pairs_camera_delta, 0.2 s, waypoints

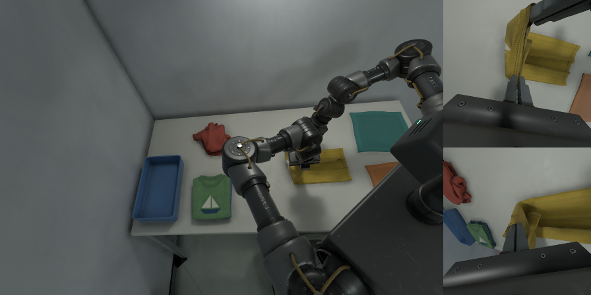R 346 -32 1080, -34 57 75, 94 19 28, 2. L 335 70 1017, 22 32 92, 98 -11 -19, 4. Base. Camera 1074, -14 -55 -83

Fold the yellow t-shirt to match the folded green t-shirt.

R: position x=+12 y=-1 z=-2 rotation rx=+0.3 ry=-1.2 rz=+1.2 grip=-2 | L: position x=+10 y=+0 z=-2 rotation rx=-0.1 ry=+0.4 rz=-0.2 grip=-4 | base forward=+0 left=+0 turn_left=+0.0
